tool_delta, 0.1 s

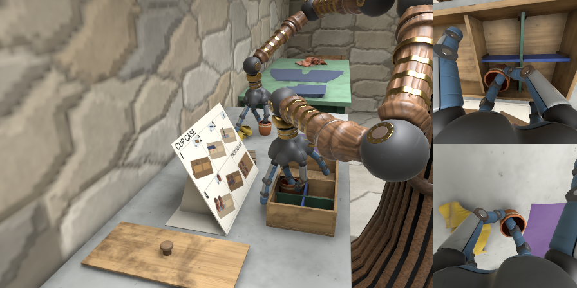R 203 567 1667, 18 98 10, 51 -1 -86, 7, tips 0 -13 179, 146 0 157, 0 14 180, -145 0 158. L 232 553 996, 19 98 8, 39 0 -92, 2, tips 0 10 178, 116 0 177, 0 -11 179, -116 0 177. Base. Camera 624, -1 38 93, 100 3 0

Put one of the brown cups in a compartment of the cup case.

R500500500500500500494t500505500i500500500m500494499r500500500 L500500500500500500505t500503499i503500498m500496499r497500498 B500500500
